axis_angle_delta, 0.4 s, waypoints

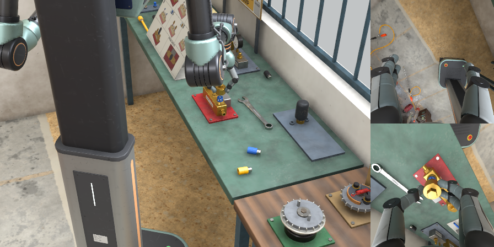R 324 -275 112, 0 0 -100, 5 100 0, 26, tips 0 -24 145, 12 18 146, -12 20 146. L 332 269 195, 25 8 -97, -1 -100 -8, 126, tips 0 75 145, 12 -74 147, -12 -74 147. Base. Camera -1138 -524 1043, 78 20 -59, 24 -97 -1

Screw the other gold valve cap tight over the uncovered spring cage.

right position: -0.3 0.0 -1.9; rotation: -0.09 1.00 0.01 0.1; gripper: 1.1; thumb: 0.0 1.4 -0.5; index: 0.0 -1.0 -0.4; middle: 0.0 -1.3 -0.5
left position: 0.0 0.0 0.0
base: 0.0 0.0 0.0
